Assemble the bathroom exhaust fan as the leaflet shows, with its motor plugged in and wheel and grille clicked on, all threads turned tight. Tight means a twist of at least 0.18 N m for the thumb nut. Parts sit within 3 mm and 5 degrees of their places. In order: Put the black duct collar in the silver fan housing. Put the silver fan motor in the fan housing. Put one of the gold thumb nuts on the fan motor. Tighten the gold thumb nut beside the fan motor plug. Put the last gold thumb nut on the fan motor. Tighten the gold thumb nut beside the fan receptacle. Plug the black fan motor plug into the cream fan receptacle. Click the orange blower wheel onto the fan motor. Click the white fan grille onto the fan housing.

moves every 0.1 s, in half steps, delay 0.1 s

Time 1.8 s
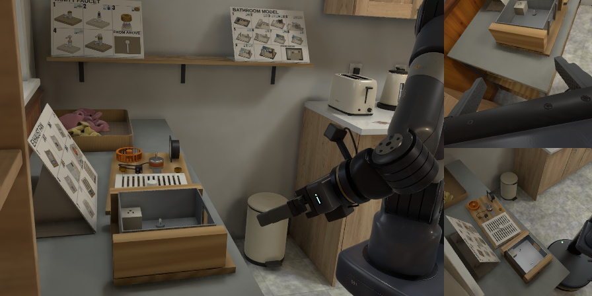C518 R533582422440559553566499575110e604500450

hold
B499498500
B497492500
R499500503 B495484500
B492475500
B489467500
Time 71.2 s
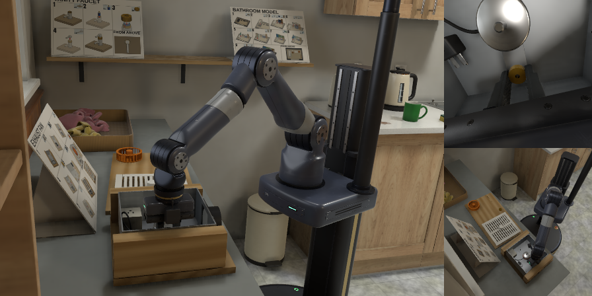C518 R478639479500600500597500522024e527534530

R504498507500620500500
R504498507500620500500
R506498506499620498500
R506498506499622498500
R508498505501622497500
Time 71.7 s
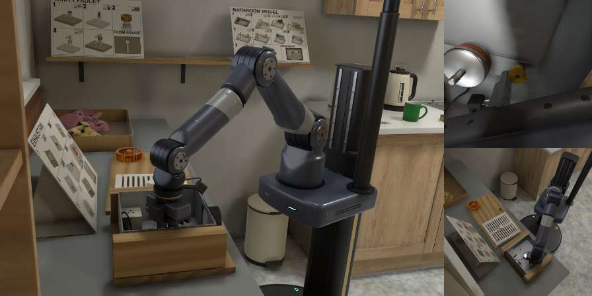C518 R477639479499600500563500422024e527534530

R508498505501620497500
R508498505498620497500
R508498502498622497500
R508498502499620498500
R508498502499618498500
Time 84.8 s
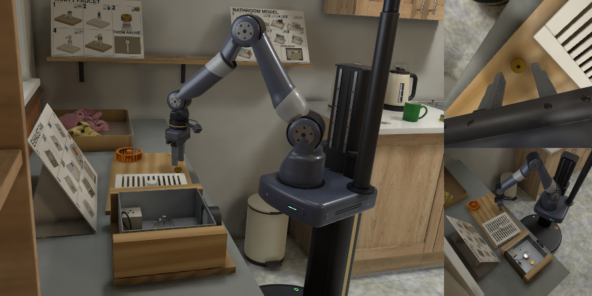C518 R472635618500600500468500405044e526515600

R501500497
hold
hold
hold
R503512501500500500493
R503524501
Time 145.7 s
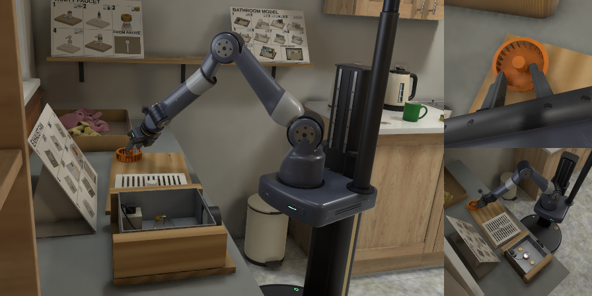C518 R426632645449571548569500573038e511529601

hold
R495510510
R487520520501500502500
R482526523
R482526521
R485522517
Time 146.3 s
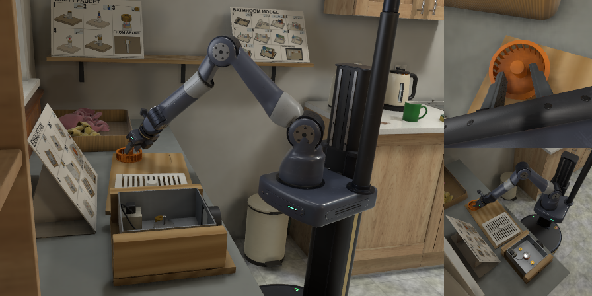C518 R423636648449571548569500573038e508533603

R489516512
R494508506
hold
hold
R502500499502500499462
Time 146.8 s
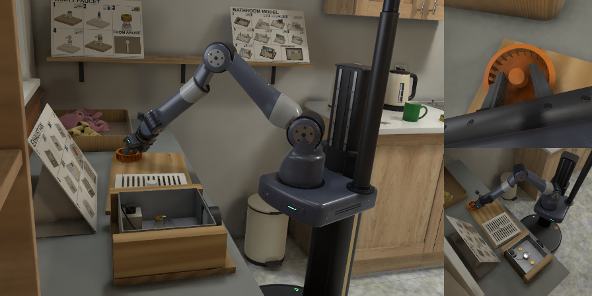C518 R420640651448571548569500573038e505537605

hold
hold
hold
hold
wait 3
R502476499
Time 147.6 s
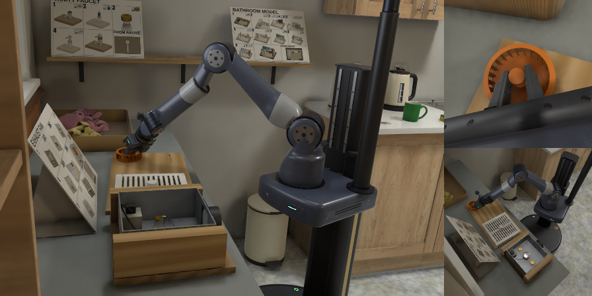C518 R420640651449571549569499573023e505537605

R500452500499500503500
R500422500501500506500
R502404499504500510500
R503390489503500512500
R507392477504496514500
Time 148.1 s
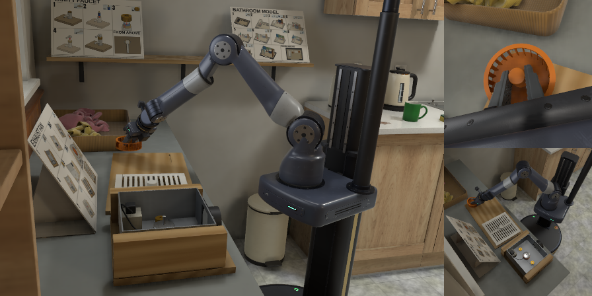C518 R420626651446568550568501573023e511529603

R515414448504492510500
R526440420502488503500
R532462400500484500500
R536478395501482497500
R535488391500482496500
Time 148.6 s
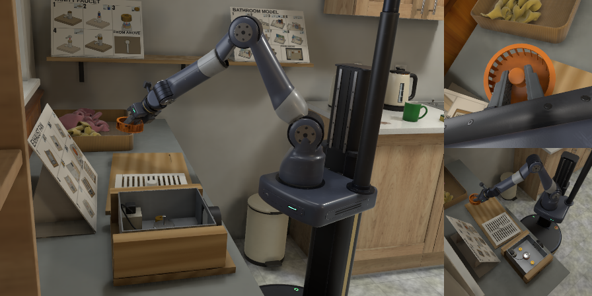C518 R425606635437563546562504579023e525515594

R537494390499480494500
R537496390500478496500
R536494392498478497500
R535496391498478497500
R536496388501476497500
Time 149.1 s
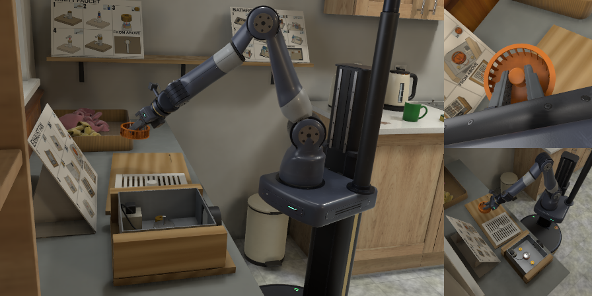C518 R435603606432565534546502589023e536508584

R536498388501476497500
R535498391499476498500
R537500390499474498500
R537500390499474498500
R537502390499474498500
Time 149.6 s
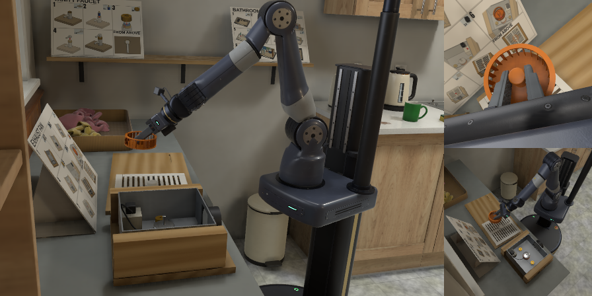C518 R444603576428566518526501597023e545504576

R535502391500472500500
R535504391500472500500
R536504388499472498500
R537504390499472498500
R537506390498474501500
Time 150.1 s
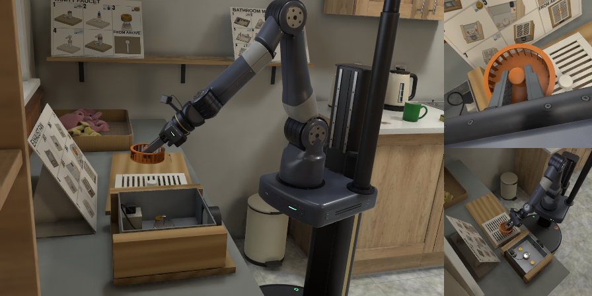C518 R455603543426567498498501600023e550503569

R538506391498474501500
R537506390500474500500
R537508390498474501500
R538510391497474499500
R538518398499476498500
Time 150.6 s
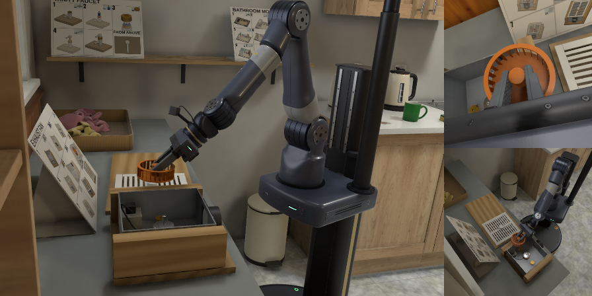C518 R464605516427566482477501597023e551504562

R533526406501480497500
R524538433502484496500
R514544463504490495500
R506538487504496495500
R503530498
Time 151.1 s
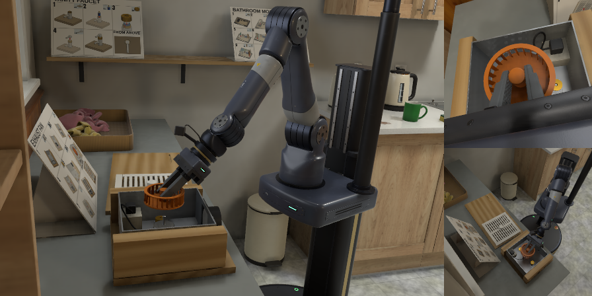C518 R471614495433569472462500592023e547509551

R502520503502500499500
R502514503503500498500
hold
hold
R499498503
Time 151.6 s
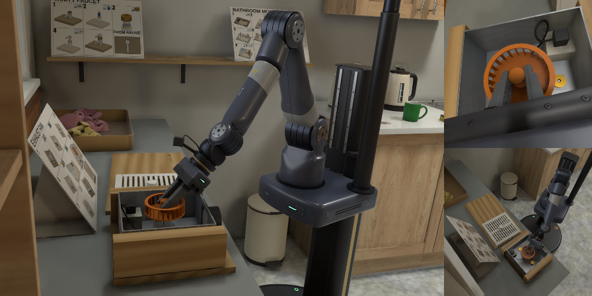C518 R472619495435571474461499592023e545511548

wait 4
R500500504
hold
hold
hold
R498506501498500501500
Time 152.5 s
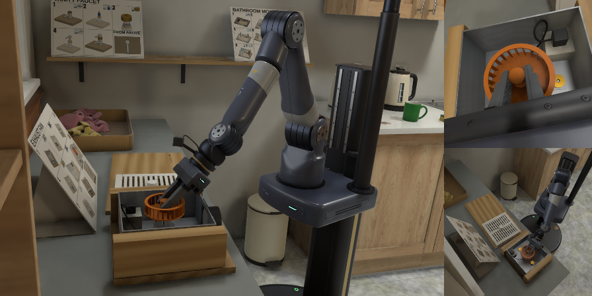C518 R472619495435571474461499592023e545511548

R497514502
R498516504498500501500
R499512503
R501514502
R501518502
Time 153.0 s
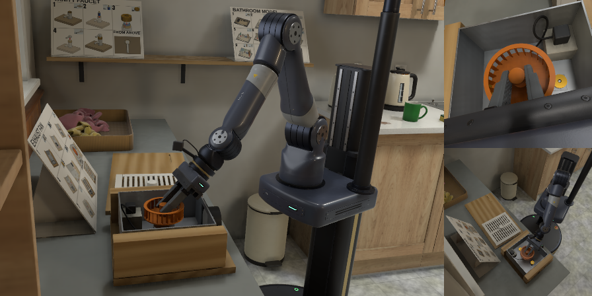C518 R471623495434570472461500592023e543513546

R498522504
R498518504
R498518504
R497516502502500499500
R495522503502500496500
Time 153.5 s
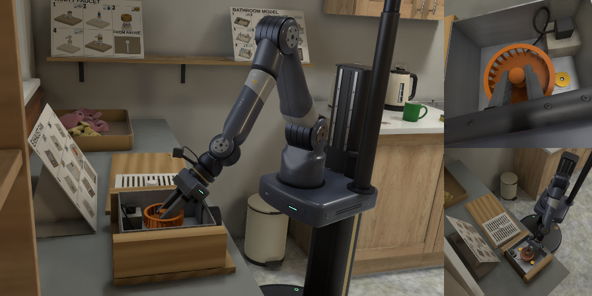C518 R471626495434570472461500592023e541515544

R494528501
hold
R492528503
hold
R492528503504502495500
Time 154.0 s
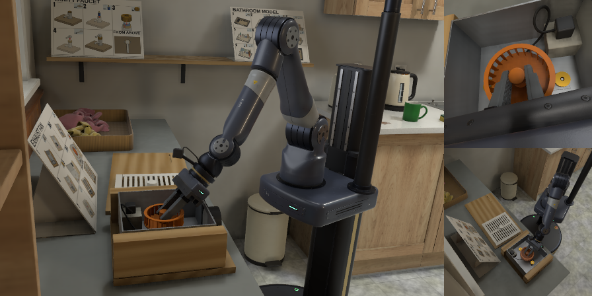C518 R471627495434570472461500592023e540515544

hold
hold
R495518503501500497500
R497510502
R499502503500500500500
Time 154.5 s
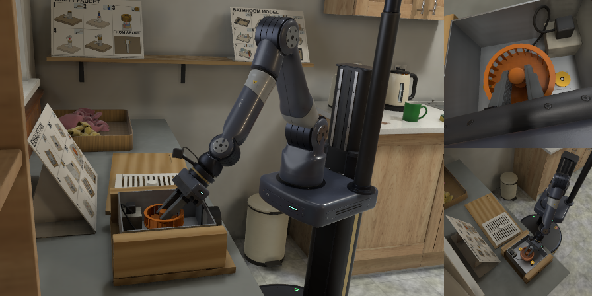C518 R471627495434570472461500592023e540515544

R501496502
R501494502
hold
hold
R499496503500500500511
R499498503
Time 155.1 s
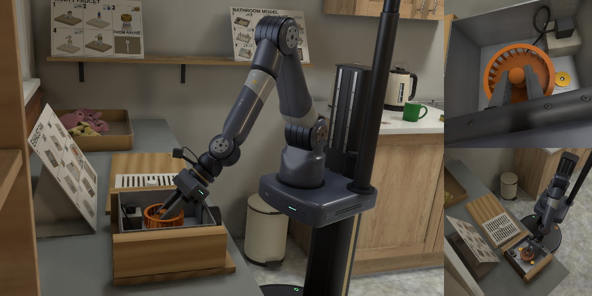C518 R471627495434570472461500592023e541515544

hold
hold
R501502502
hold
hold
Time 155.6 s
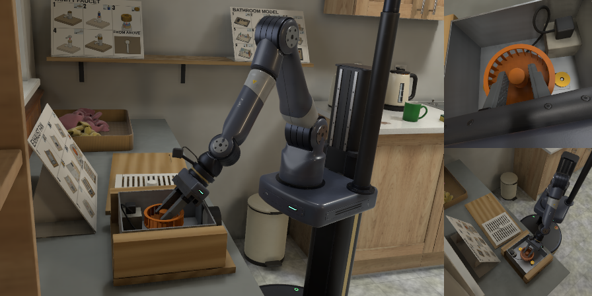C518 R471627495434570472461500592034e541515544

hold
R510482505
R520462513500500500520
R522444538
R516442563501500497500
R505448587
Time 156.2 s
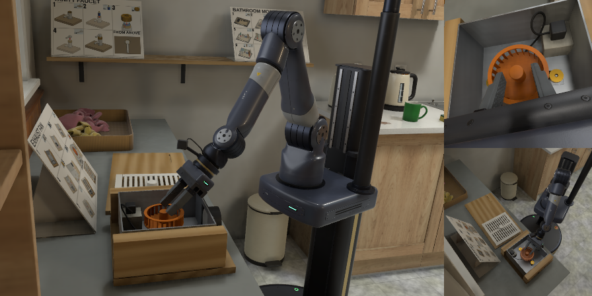C518 R474620498434570473461499592047e546510550

R494458600
R488464609502502499500
R487468607
R486476610501504502500
R487486612501508502500
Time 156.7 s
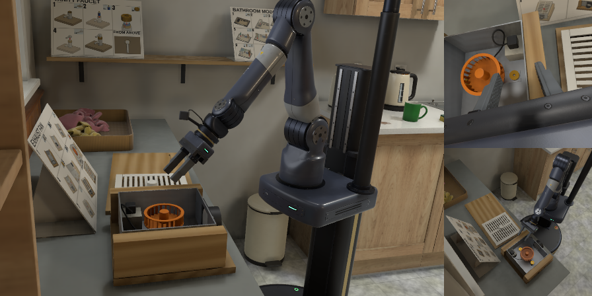C518 R473609524435572473461499592054e556501569

R487496614502510499500
R487506612503508498500
R486516610503510498500
R486524606502510496500
R484536602502510496500
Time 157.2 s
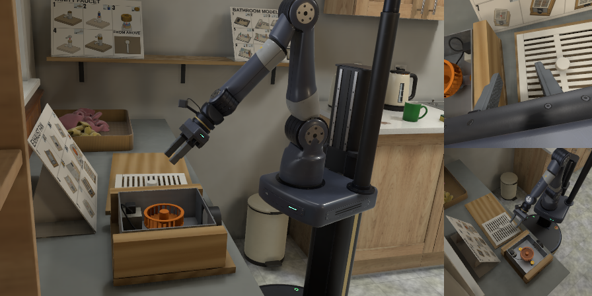C518 R470608554434572479468498595054e559500578

R479548595502506496500
R471564570500500496500
R465574538499492494500
R468566513501490494500
R478546499501492497500
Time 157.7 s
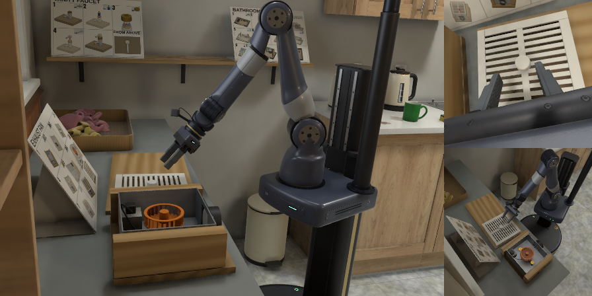C518 R462625575438576479468500595054e536507585

R490524495500494500500
R496508498500498500500
R500500500
hold
hold
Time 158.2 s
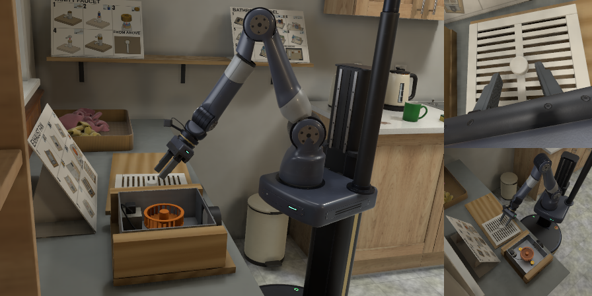C518 R460630574440577477465500594054e532509585

hold
R502498499
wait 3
R491512496
R480526494502500499500
R474532493
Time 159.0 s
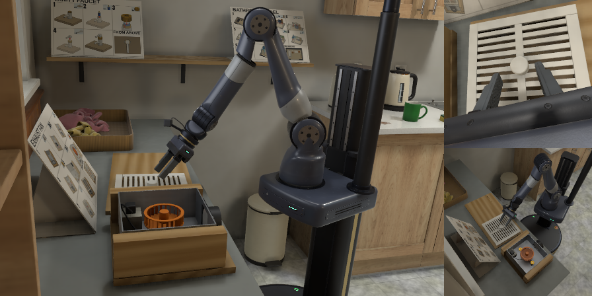C518 R460630574440577477465500594054e531510585

R476532492
R481526493
R485520495
R492510498
hold
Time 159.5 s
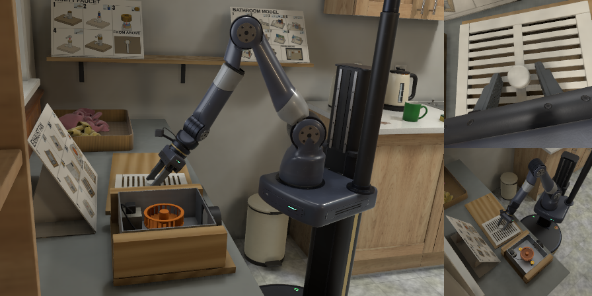C518 R453639572440577478465500594054e521516584

hold
R502498499500500500460
R502498499500500500460
R501498502500500500460
R501498502500500500460
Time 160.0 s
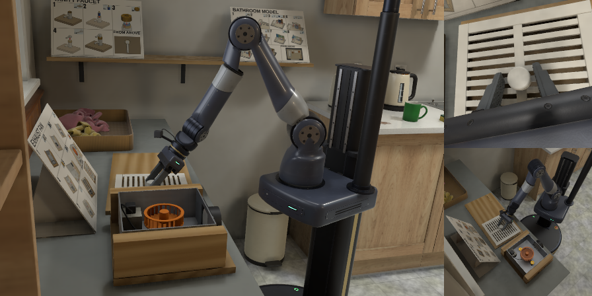C518 R453639572440577478465500594042e522516584

R500500500500500500467
hold
hold
hold
R501478502
R500454500499502503500
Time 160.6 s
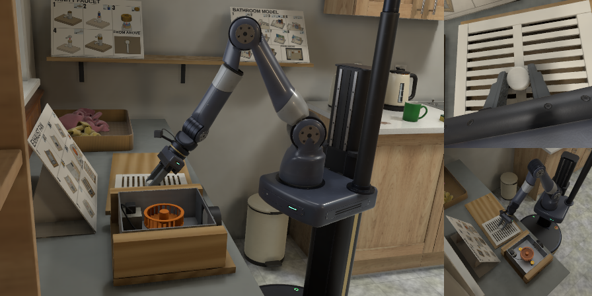C518 R453638572440577478465500594033e522516584

R500426500500506507500
R499404498502508511500
R503396489502510515500
R505396473502510518500
R512416443500504512500
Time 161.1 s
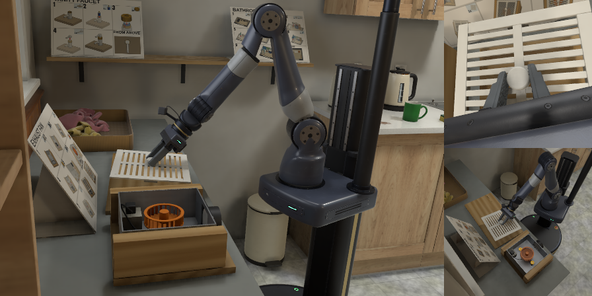C518 R453613569431570484473495596033e543504581

R516440417500498507500
R520460400499492503500
R524474395498490501500
R526482394497490499500
R526490394498488497500
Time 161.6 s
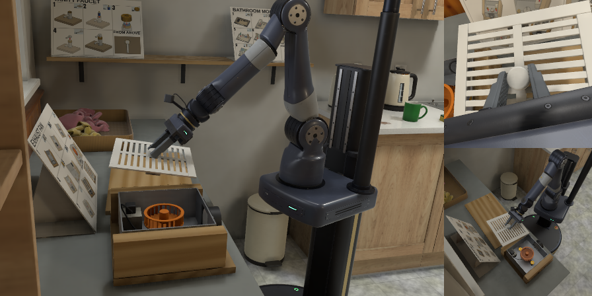C518 R458603546430568481469495595033e553501576

R526494391497488495500
R526498391497490495500
R528504393499490494500
R528506393499490494500
R526510399499494494500
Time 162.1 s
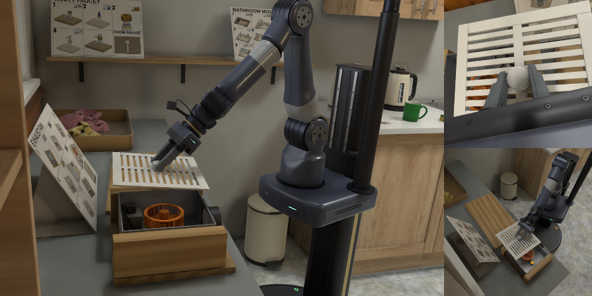C518 R465603517435571473460498592033e553502568

R526514406500496493500
R520516426500496493500
R515516448500498493500
R509516469500500496500
R507516481500502496500
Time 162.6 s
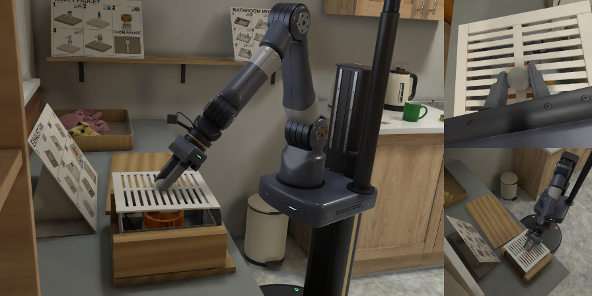C518 R470607497441575472458500591033e550506557

R503512493502502496500
R502510499
hold
hold
hold
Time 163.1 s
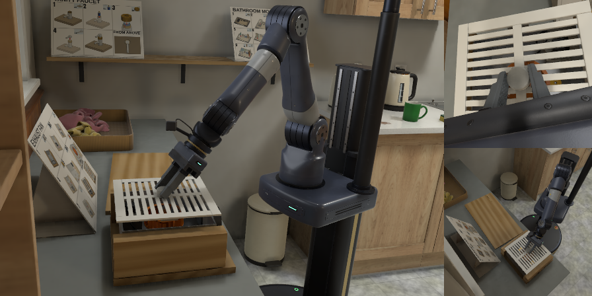C518 R471610495442577474459500591033e548507554

hold
hold
R500498504
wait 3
R503506501
R504516502499500498500
R504518502
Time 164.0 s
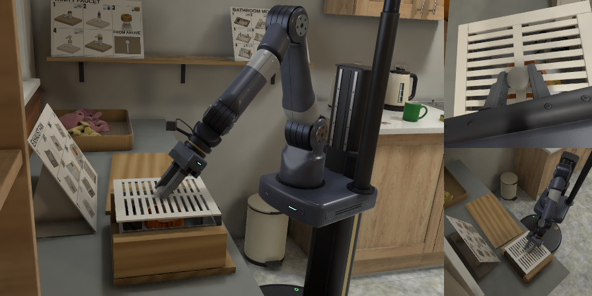C518 R471611495442577474459500591033e548508554

R502514503
R501510502
R501510502
R501512502
R499516503
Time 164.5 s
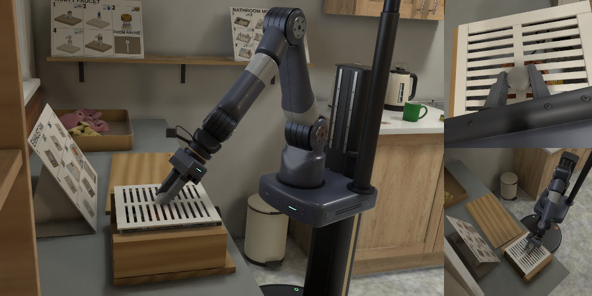C518 R471615495442577474459500591033e546509552

R498516501
R498516501501500497500
R496522500
R496528500
R496530500502500496500
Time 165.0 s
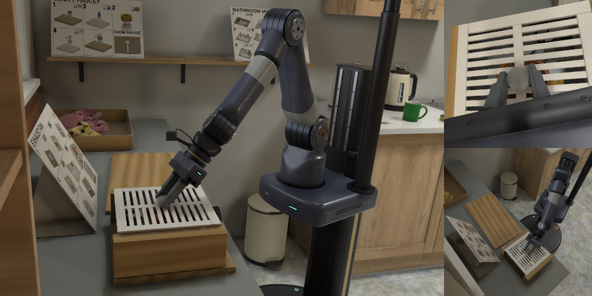C518 R471616495442577473459500591033e545510551

R494528499
hold
hold
R496518500501500497500
R498510501
